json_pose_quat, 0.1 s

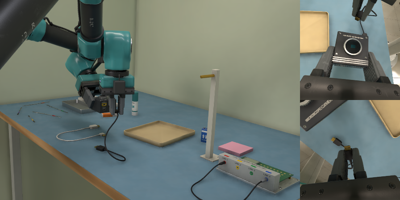R 685 -68 917, 0 0 -100, 69 -73 0, 14. L 755 39 916, -36 -74 -57, -90 44 0, 60. Camera -148 -613 1173, 87 45 -22, 47 -88 4
{"right": {"position": [0.685, -0.068, 0.917], "rotation": [0.000, 0.929, 0.371, -0.001], "gripper": 0.014}, "left": {"position": [0.755, 0.039, 0.916], "rotation": [0.392, 0.470, -0.751, 0.248], "gripper": 0.060}}

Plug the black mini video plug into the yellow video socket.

{"right": {"position": [0.686, -0.070, 0.920], "rotation": [0.000, 0.897, 0.443, -0.001], "gripper": 0.000}, "left": {"position": [0.750, 0.025, 0.918], "rotation": [0.394, 0.464, -0.753, 0.248], "gripper": 0.050}}
